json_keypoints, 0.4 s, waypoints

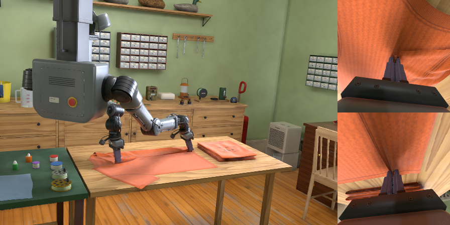R 687 -454 29, 26 -29 -92, 75 66 1, 7. L 272 -126 30, 8 -13 -99, 64 76 -5, 5. Base. Camera -1396 -862 692, 94 26 -20, 28 -96 7
{"right": {"points": [655.3, -419.0, 139.1, 677.0, -463.1, 28.8, 697.1, -445.4, 29.0]}, "left": {"points": [262.6, -109.7, 148.5, 280.3, -115.8, 29.3, 263.9, -135.3, 30.6]}, "base": [0.0, 0.0, 0.000]}

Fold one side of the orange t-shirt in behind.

{"right": {"points": [650.4, -423.4, 137.4, 663.4, -475.1, 27.0, 700.9, -442.2, 27.3]}, "left": {"points": [262.5, -109.9, 149.5, 288.9, -105.5, 29.6, 255.3, -145.7, 32.3]}, "base": [0.1, 0.1, 0.000]}
